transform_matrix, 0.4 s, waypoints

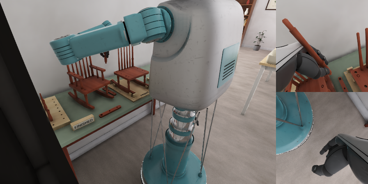R 36 -299 458, -66 -6 -75, 74 7 -67, 24, tips 15 19 124, 16 74 126, 6 43 74. L 513 156 1006, 19 -27 -95, -98 -15 -15, 8, tips 16 -35 125, 24 -57 125, 6 -58 125. Base. Camera -308 646 1260, 63 -60 -49, -69 -73 0
right matrix: -0.088 0.743 -0.663 0.036 0.996 0.065 -0.059 -0.299 -0.001 -0.666 -0.746 0.458; gripper: 0.024; thumb: 0.015 0.019 0.124; index: 0.016 0.074 0.126; middle: 0.006 0.043 0.074
left matrix: 0.098 -0.978 0.185 0.513 -0.952 -0.147 -0.269 0.156 0.291 -0.150 -0.945 1.006; gripper: 0.008; thumb: 0.016 -0.035 0.125; index: 0.024 -0.057 0.125; middle: 0.006 -0.058 0.125
base: 0.000 0.000 0.000

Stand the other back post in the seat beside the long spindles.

right matrix: -0.088 0.743 -0.663 0.036 0.996 0.066 -0.059 -0.299 0.000 -0.666 -0.746 0.458; gripper: 0.025; thumb: 0.015 0.019 0.125; middle: 0.006 0.043 0.075
left matrix: 0.050 -0.979 0.200 0.539 -0.958 -0.103 -0.268 0.079 0.283 -0.178 -0.942 0.948; gripper: 0.000; thumb: 0.016 -0.046 0.122; index: 0.023 -0.053 0.124; middle: 0.006 -0.053 0.123
